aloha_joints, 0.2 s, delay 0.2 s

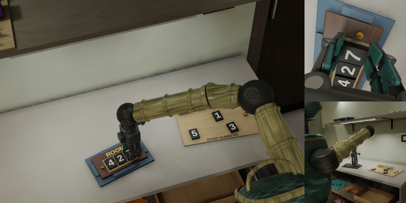R joints 110 -2 59 78 -61 -66 -37, 760 228 878, 0 0 -100, -97 -25 0, 49. Torso joints 579. Camera -345 388 2471, 63 -15 -76, -26 -97 -3
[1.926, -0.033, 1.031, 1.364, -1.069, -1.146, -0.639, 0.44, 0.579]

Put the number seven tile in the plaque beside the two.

[1.918, -0.037, 1.022, 1.361, -1.073, -1.136, -0.639, 0.57, 0.579]
